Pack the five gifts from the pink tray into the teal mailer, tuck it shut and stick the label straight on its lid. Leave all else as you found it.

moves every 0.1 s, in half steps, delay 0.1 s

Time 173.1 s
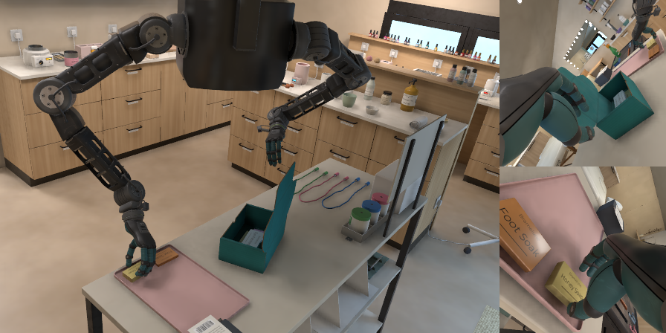C527 R439724503479590462580494440052t515513624i521581626m504580625r488580622e375608539 L541681617515581443528552581025t515473624i521433625m504433625r487432622e610595653

R503518499t500502500i500498500m500499500
R501514498t501508499i500494499m500496499
Rt502514498i500491499m500494499
Rr500495500
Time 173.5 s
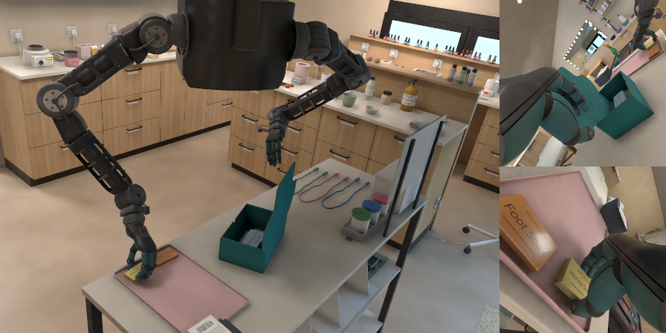C527 R440727503478590462580494440044t513519624i521577625m504578625r488578622e377610540 L541681617515581443528552581025t515473624i521433625m504433625r487432622e610595653

Rt503517497i500490499m500494500
R501502498i500491499
R501494498t504518497i500489499m500493499r500497500
R500480500t504519496m500492498r500497500
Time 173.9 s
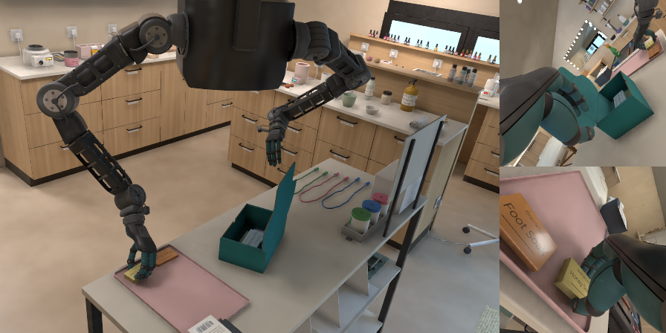C527 R440726503478590462580494440040t513520624i521575625m504576625r488573622e377610540 L541681617515581443528552581025t515473624i521433625m504433625r487432622e610595653

R500462500t502519496i500488498
R518454512500498500500
R556458535498494499500
R582464554500492500500e511516501
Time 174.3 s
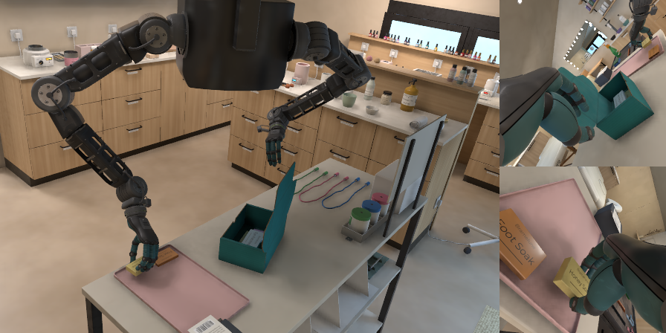C527 R442719505479590461581494441040t515521624i521575625m504576625r488570622e374606539 L541681617515581443528552581025t515473624i521433625m504433625r487432622e610595653

R590466561500490500500e518526501
R588464555500490500500t500519496e522530505
R589464558500492500500e525536512
R590464561500492500500e530540512
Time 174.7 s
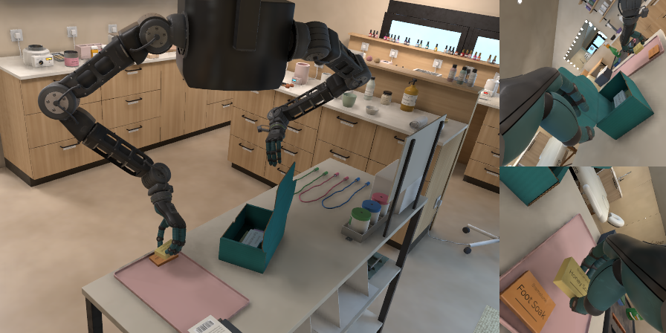C527 R462711517482590460584493447040t514521624i521575625m504576625r488570622e378611540 L541681617515581443528552581025t515473624i521433625m504433625r487432622e610595653

R588466560500490500500
R587464557500490500500t500512498i500492499m501494499
R589464558500490500500
R589464558500490500500
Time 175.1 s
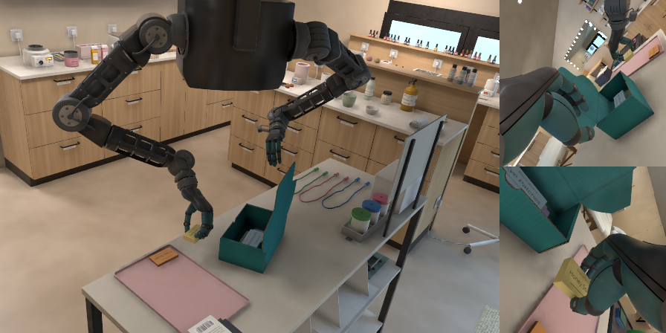C527 R481703529484590459588494453040t514520624i521575625m504576625r488570622e385620543 L541681617515581443528552581025t515473624i521433625m504433625r487432622e610595653

R589466558500492500500e557548517
R590470556500492500500
R593478551501490498500
R594494545501490498500
